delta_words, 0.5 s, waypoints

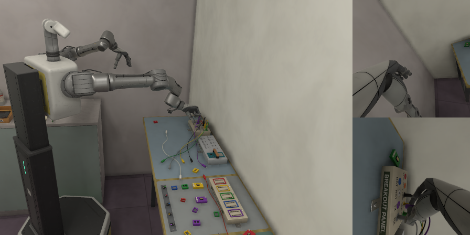R 193 831 1718, 56 62 -55, 73 -5 68, 0, tips 18 40 121, 20 61 123, 7 49 67, -11 47 60. L -353 567 2030, 0 100 0, -71 0 -71, 104, tips 9 10 133, 25 -112 135, 7 -113 135, -11 -113 131. Base. Camera 901, 2 42 91, 100 -5 0

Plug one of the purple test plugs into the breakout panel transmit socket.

R down 12t502509496i501492496m500500500r500500500 L right 0 B500500500
